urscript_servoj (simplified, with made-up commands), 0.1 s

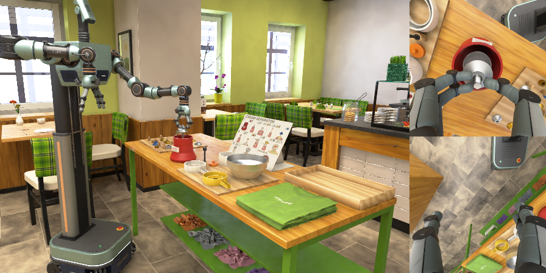R joints -3 93 119 91 -86 -61, 393 -431 387, 0 0 -100, 0 100 0, 126, tips 0 -75 146, 12 74 147, -12 74 147. L joints 46 -10 50 -3 -97 -11, 628 130 198, -3 -6 -100, -95 30 1, 16, tips 0 18 130, 12 -16 131, -12 -14 131. Torso joints 881. Base. Camera 1304 -1661 562, -28 94 -21, 96 29 0
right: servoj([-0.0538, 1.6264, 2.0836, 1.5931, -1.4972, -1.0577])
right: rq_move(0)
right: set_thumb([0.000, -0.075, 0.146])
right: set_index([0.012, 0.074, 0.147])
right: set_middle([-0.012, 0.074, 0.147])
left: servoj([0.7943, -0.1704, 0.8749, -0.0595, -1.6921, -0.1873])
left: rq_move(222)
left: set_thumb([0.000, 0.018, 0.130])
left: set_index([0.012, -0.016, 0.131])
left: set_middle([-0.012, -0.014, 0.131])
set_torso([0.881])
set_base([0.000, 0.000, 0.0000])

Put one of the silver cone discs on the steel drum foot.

right: servoj([-0.0591, 1.6356, 2.0841, 1.5984, -1.4882, -1.0571])
left: servoj([0.8005, -0.1617, 0.7596, -0.0525, -1.5804, -0.1861])
left: rq_move(252)
left: set_thumb([0.000, 0.006, 0.123])
left: set_index([0.012, -0.007, 0.127])
left: set_middle([-0.012, -0.006, 0.126])
set_base([0.000, 0.000, 0.0002])
